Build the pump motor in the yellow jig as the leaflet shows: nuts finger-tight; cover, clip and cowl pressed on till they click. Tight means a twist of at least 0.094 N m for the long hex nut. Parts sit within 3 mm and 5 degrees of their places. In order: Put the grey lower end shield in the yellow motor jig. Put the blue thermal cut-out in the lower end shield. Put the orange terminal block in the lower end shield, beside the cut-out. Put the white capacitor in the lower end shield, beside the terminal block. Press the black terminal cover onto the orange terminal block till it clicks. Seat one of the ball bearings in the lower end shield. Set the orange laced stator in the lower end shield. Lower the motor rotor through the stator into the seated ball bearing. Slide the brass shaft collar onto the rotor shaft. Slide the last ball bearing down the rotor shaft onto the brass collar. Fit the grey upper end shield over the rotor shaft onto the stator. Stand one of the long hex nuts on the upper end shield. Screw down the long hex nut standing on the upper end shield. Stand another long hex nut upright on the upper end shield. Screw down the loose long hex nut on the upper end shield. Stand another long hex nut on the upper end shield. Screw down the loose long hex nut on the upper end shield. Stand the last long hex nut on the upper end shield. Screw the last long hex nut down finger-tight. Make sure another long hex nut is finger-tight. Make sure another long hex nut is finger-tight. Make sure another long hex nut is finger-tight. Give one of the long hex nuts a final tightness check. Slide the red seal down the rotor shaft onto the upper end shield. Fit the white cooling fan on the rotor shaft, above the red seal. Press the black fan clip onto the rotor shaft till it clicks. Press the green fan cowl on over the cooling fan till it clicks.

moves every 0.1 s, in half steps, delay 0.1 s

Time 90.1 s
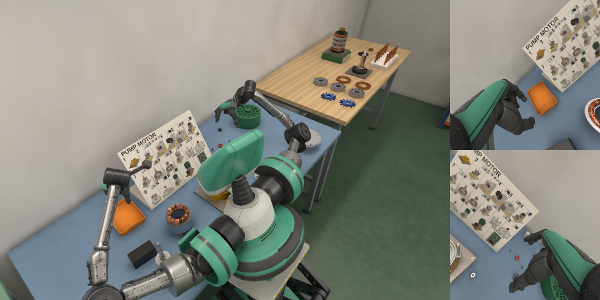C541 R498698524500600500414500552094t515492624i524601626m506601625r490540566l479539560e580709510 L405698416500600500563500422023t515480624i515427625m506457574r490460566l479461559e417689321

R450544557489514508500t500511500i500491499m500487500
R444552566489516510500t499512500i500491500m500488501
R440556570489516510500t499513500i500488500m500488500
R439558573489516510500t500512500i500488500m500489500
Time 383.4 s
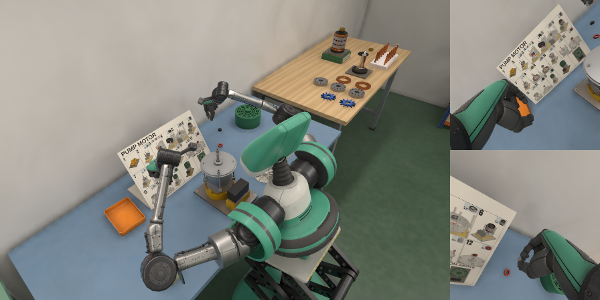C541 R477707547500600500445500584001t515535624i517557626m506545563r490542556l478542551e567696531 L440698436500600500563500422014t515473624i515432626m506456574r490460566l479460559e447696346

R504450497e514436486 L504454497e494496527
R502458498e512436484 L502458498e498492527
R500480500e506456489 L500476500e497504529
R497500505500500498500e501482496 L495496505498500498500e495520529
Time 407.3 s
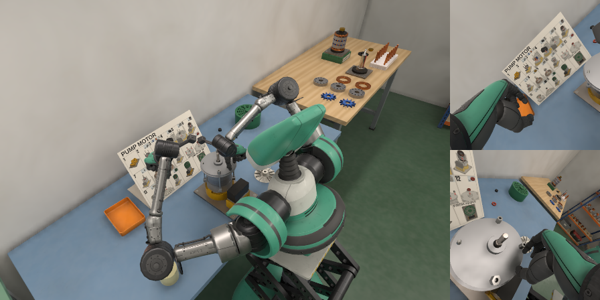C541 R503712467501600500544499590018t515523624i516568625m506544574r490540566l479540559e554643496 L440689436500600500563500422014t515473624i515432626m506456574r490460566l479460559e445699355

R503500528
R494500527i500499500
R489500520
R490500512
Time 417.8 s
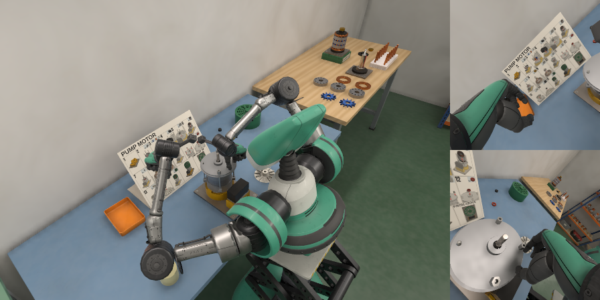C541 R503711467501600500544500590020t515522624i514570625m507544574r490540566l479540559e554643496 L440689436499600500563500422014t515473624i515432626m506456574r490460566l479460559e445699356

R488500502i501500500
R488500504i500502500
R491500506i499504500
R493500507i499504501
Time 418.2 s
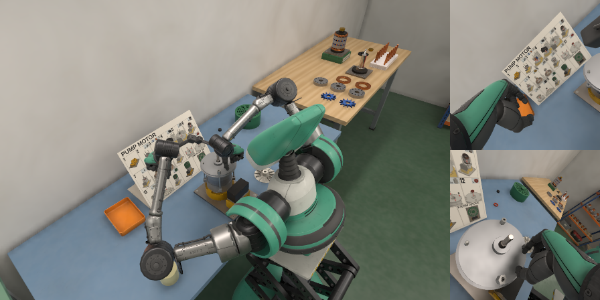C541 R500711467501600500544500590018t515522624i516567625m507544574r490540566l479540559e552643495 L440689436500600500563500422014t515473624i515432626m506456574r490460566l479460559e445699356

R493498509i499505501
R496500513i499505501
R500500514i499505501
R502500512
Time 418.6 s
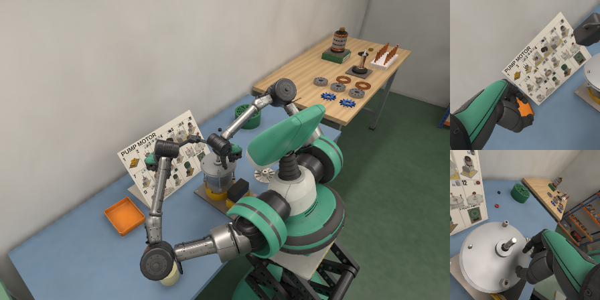C541 R498711468501600500544500590019t515523624i515569625m507544574r490540566l479540559e552644495 L439689436500600500563500422014t515473624i515432626m506456574r490460566l479460559e445699356

R506500511i499505500
R508500511i499506500
R512500510
R513500508
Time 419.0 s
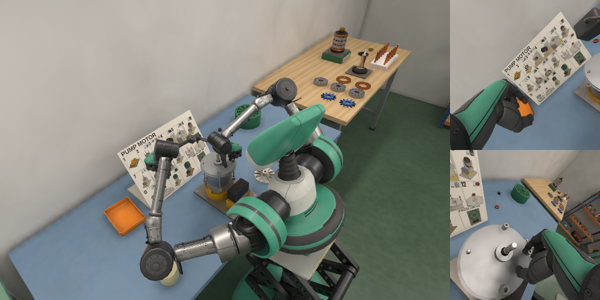C541 R498711471500600500544500590018t515523624i516568625m507544574r490540566l479540559e553644497 L439689436500600500563500422014t515473624i515432626m506456574r490460566l479460559e445699356

R515500504i499506501
R514498500i499502500
R514498498i499500500
R510498498i500498500
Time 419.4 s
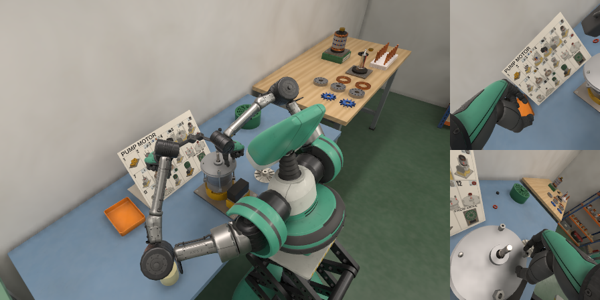C541 R501711472500600500544500590022t515523624i515576626m506544574r490540566l479540559e555644498 L440689436500600500563500422014t515473624i515432626m506456574r490460566l479460559e445699356

Ri500497500
Ri501496500
hold
Ri501496499
hold
Ri500495499
hold
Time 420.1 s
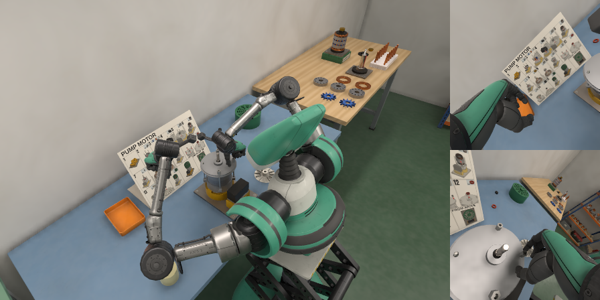C541 R502711472501600500544500590021t515522624i515573625m507544574r490540566l479540559e556644499 L440689436500600500563500422014t515473624i515432626m506456574r490460566l479460559e445699356

Ri500495500
hold
R500498498i501494499
R500496498
Ri501494499
R500496498i501493499
R500494498
R500490498
R500486498i500493499
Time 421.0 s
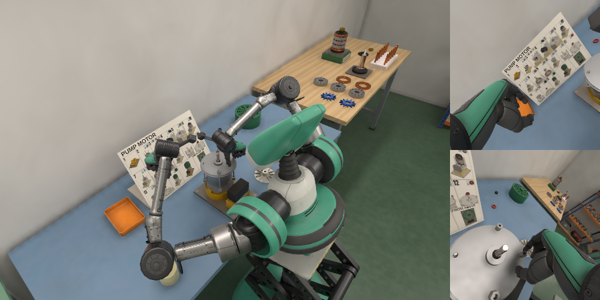C541 R502711472501600500544500590021t515522624i515573626m507544574r490540566l479540559e556644499 L440689436500600500563500422014t515473624i515432626m506456574r490460566l479460559e445699356

R500482498
R499480496i500493499
R500484498i500498500
Ri500503500e505492495
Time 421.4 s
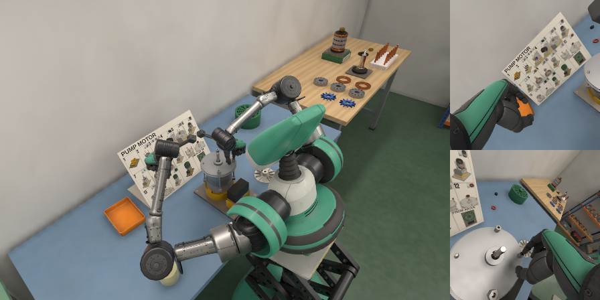C541 R502708472500600500544500590018t515522624i515566625m507544574r490540566l479540559e557643498 L440689436500600500563500422014t515473624i515432626m506456574r490460566l479460559e445699356

Ri500505501
hold
Ri500501500
R500486502500498500500t500502500i500498500
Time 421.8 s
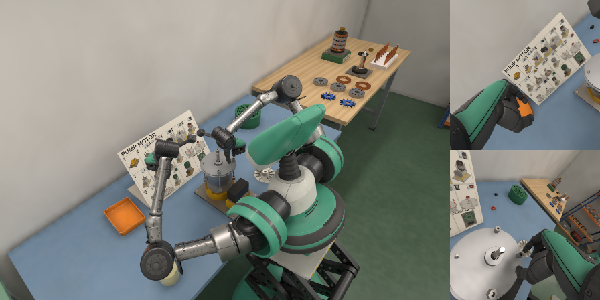C541 R502707472500600500544500590019t515523624i515570625m506544574r490540566l479540559e557642498 L440689436500600500563500422014t515473624i515432626m506456574r490460566l479460559e445699355

R500468502500494500500t500507499i500493499m500500499r500500499
R499462508500486502500t500502500i500498500m499500500r500501500
R501470516500476500500t500504499i500497499
R502484522500466500500t501508498i501492498m500500498r500500498l500500498
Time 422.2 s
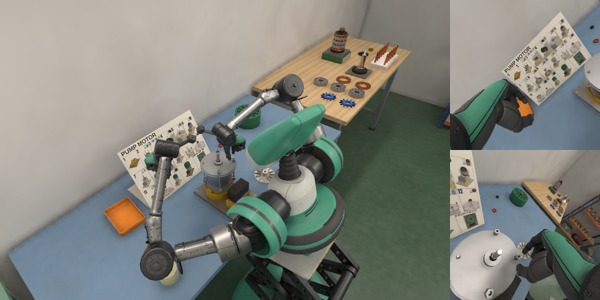C541 R502702472500600500540500592013t515527624i516566625m506544574r490540565l479540559e559641498 L440689436500600500563500422014t515473624i515432626m506456574r490460566l479460559e445699355

R500496524500462500500t500499500i500501500m500500501r500499500l500499501
R500504524500460500500t499497501i499503501r500500501
R500506522500460500500
R500504524500460500500e537510526
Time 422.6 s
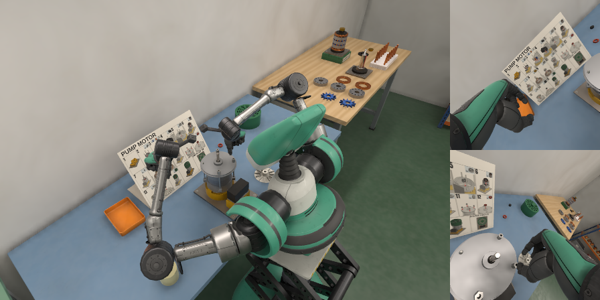C541 R502700477500600500515500599012t515528624i516565625m506544574r490540565l479539559e565643504 L440689436500600500563500422014t515473624i515432626m506456574r490460566l479460559e445699355

R500504524500460502500
R500504524500460502500i500501500
R500504524500460500500
R500504524500462500500
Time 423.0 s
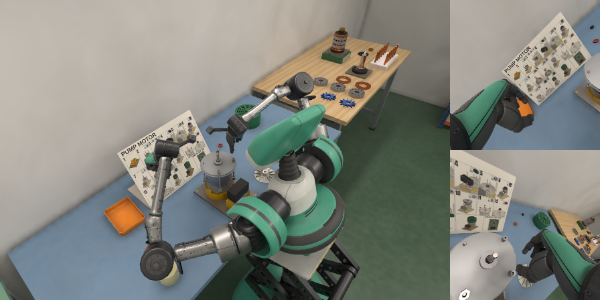C541 R502701482500600500486500599015t515526624i515567625m506544575r490540566l479539560e573646510 L440689436500600500563500422014t515473624i515432626m506456574r490460566l479460559e445699356

R500504524500462500500
R500506522500460502500
R500504524500460502500
R500504524500460500500
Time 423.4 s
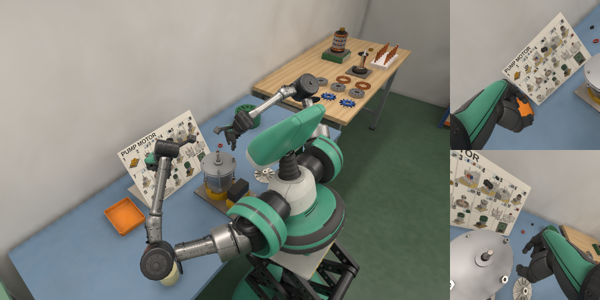C541 R502702487500600500459500591015t515526624i515568625m506544575r490540566l479539560e581651516 L440689436500600500563500422014t515473624i515432626m506456574r490460566l479460559e445699356

R500504524500460500500e546530523
R500506524500460500500e548528519
R502504524500462500500e544534519
R500504524498462500500e544538519
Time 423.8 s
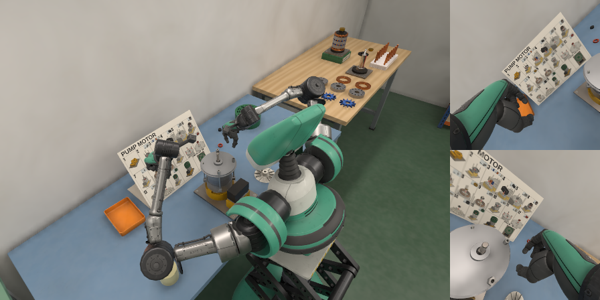C541 R501703492500600500435500576015t515526624i515568625m506544575r490540566l479539560e590658521 L440689436500600500563500422014t515473624i515432626m506456574r490460566l479460559e445699355

R500504524498460502500
R500506524500460502500
R500504524500460502500
R500504524500460500500
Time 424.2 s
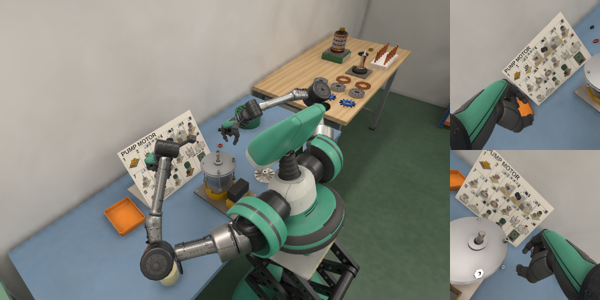C541 R501704497500600500416500555015t515526624i515568625m506544575r490540566l479539560e598666524 L440689436500600500563500422014t515473624i515432626m506456574r490460566l479460559e445699356

R500508524500462500500
R500530522500464500500
R501562520500468500500
R502592514500478500500e523538506
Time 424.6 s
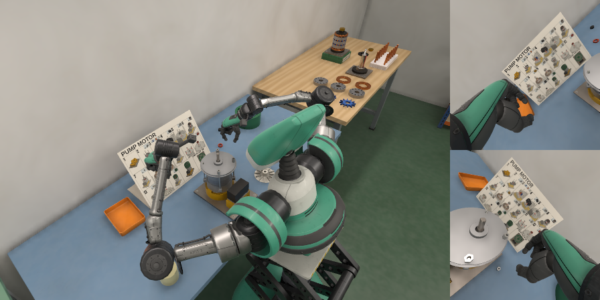C541 R501707502500600500405500530015t515526624i515568625m506544575r490540566l479539560e604673526 L440689436500600500563500422014t515473624i515432626m506456574r490460566l479460559e445699356

R505608505
R504612501
R504612499
R504608499
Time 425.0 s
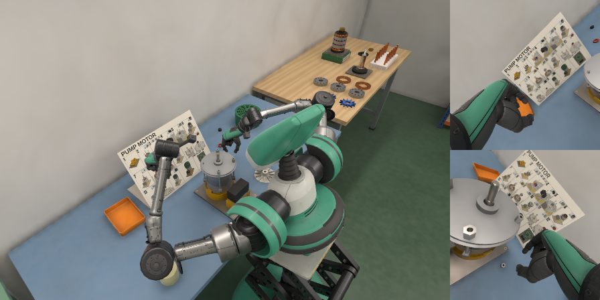C541 R502728504501600500402501521015t515526624i515568625m506544575r490540566l479539560e607681528 L440689436500600500563500422014t515473624i515432626m506456574r490460566l479460559e445699356

R504602499
R504582499e497522505
R504560499e496512503
R502532500
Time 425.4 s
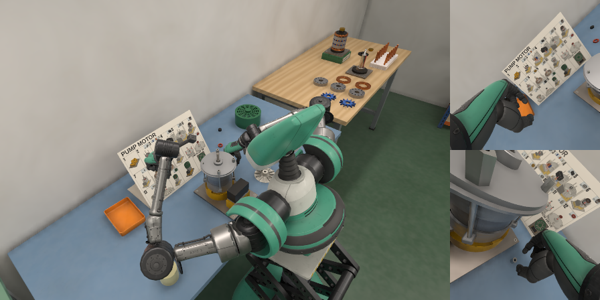C541 R502749504501600500402501521015t515526624i515568625m506544575r490540566l479539560e606687529 L440689436500600500563500422014t515473624i515432626m506456574r490460566l479460559e445699356

R502514500
hold
hold
hold
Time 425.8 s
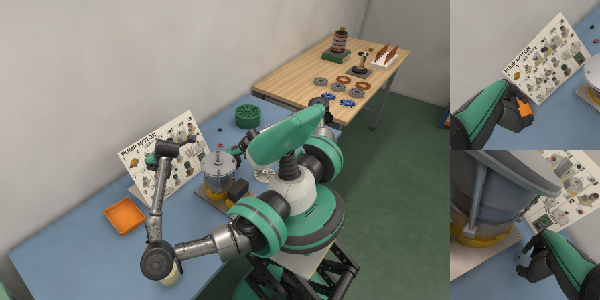C541 R502753504500600500402500521015t515526624i515568625m506544575r490540566l479539560e605688529 L440689436500600500563500422014t515473624i515432626m506456574r490460566l479460559e445699356

R498500498
R496502499500508500500
R494504501500514500500
R494508501500514502500
R496510501500510502500
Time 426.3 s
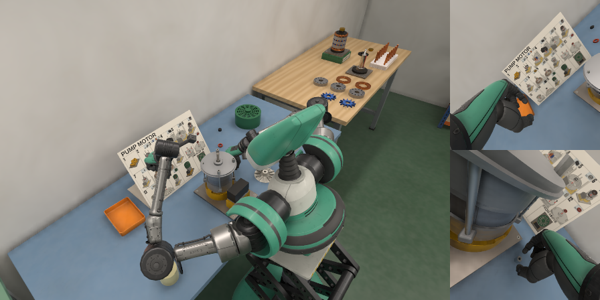C541 R502754504500600500404500527015t515526624i515568625m506544575r490540566l479539560e604688529 L440689436500600500563500422014t515473624i515432626m506456574r490460566l479460559e445699356

R498510500
R500510500
R500510500
R500510500
